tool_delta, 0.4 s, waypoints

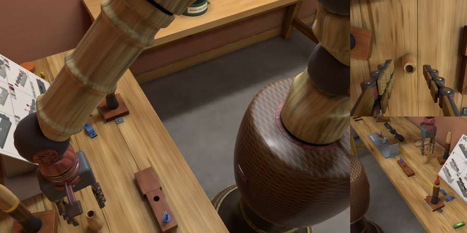R -212 669 282, 1 100 1, 89 -1 46, 52. Camera 1632, -1 77 63, 100 1 0

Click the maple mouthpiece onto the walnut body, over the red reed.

R498501543500500500492
